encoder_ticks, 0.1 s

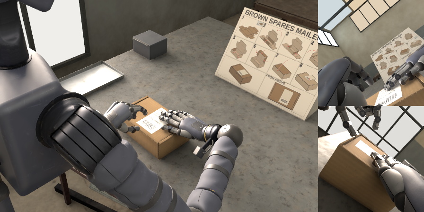R joints 25 31 -26 89 96 -75 -71, 480 -100 736, -1 44 -90, 0 90 44, 29, tips 55 104 74, 26 143 97, 6 153 102, -16 144 97, -40 123 85. L joints 8 17 -76 126 -73 -80 69, 389 -13 828, 80 -3 -60, -60 1 -80, 26, tips 15 -16 125, 15 -71 125, 7 -43 74, -10 -40 66, -22 -39 60. Torso joints 587. Base. Camera -195 -682 1565, 56 56 -61, 72 -70 1
2329,2396,1747,3060,3143,1196,1242,29,55,104,74,26,143,97,6,153,102,-16,144,97,-40,123,85,2144,2238,1182,3477,1217,1137,2834,26,15,-16,125,15,-71,125,7,-43,74,-10,-40,66,-22,-39,60,587,0,0,2048

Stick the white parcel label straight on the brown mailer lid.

2336,2396,1735,3054,3124,1197,1261,25,55,103,74,27,142,98,3,147,109,-20,136,105,-40,122,86,2149,2210,1235,3535,1354,1087,2726,29,14,-14,125,15,-71,125,7,-43,74,-10,-40,66,-21,-39,60,586,0,0,2048
